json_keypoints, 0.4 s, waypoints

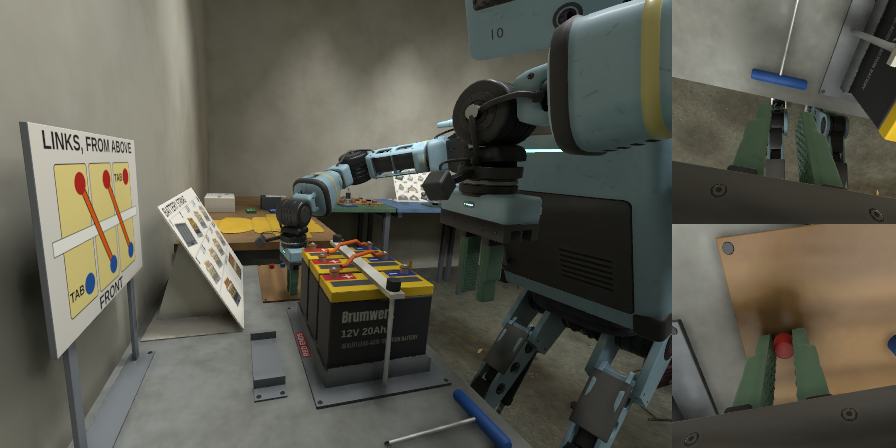R 488 -403 14, 0 0 -100, -6 -100 0, 16. L 416 106 208, -5 0 -100, -16 -99 1, 22. Base. Camera 751 364 352, -44 -88 -19, -90 44 5
{"right": {"points": [488.5, -402.2, 133.8, 489.2, -384.7, 13.8, 487.1, -420.3, 13.9]}, "left": {"points": [422.0, 106.4, 327.6, 412.6, 85.2, 208.1, 419.3, 126.5, 207.5]}, "base": [0.0, 0.0, 0.000]}

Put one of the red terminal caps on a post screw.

{"right": {"points": [489.9, -392.1, 195.7, 490.2, -382.4, 75.7, 489.1, -402.4, 75.7]}, "left": {"points": [422.2, 106.3, 327.7, 412.6, 85.2, 208.1, 419.3, 126.5, 207.6]}, "base": [0.2, 0.0, 0.000]}
